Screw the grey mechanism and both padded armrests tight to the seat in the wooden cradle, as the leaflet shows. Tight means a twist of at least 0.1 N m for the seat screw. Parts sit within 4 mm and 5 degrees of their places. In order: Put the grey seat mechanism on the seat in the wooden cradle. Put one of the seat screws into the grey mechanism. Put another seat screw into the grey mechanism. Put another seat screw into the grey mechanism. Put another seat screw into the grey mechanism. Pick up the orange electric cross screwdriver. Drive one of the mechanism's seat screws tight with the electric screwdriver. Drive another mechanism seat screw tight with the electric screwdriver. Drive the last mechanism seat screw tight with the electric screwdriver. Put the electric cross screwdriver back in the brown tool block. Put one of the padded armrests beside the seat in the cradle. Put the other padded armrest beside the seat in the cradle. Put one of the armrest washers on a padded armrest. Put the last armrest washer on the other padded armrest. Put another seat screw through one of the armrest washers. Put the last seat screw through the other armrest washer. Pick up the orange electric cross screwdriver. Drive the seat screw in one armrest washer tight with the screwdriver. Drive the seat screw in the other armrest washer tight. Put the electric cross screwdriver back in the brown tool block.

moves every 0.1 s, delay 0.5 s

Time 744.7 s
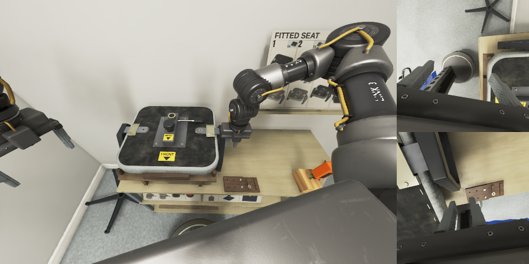C550 R539629335499600500600501498026e594533341 L403579290491599486533516593110e373490252 E485550

R527546475e525545481
R525543475501500500500e526544478
R522540477
R519533481
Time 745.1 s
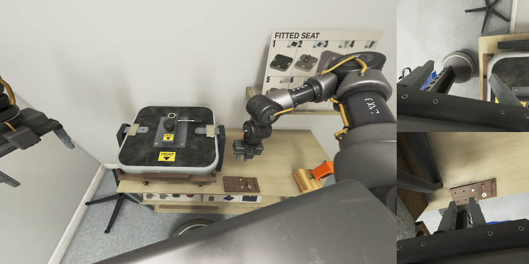C550 R552646326500600500600500498026e605548337 L403579290491599486533516593110e373490252 E485550

R513524486
R509516489
R504508494500500500500
R502503498
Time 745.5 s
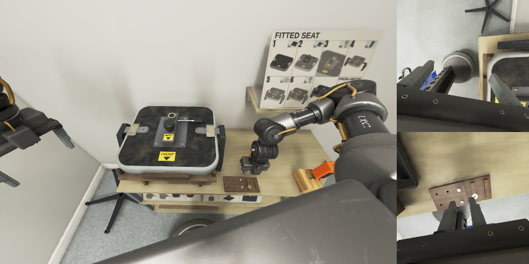C550 R563664316500600500600500498026e614564331 L403579290491599486533516593110e373489252 E485550

hold
hold
hold
R500509498
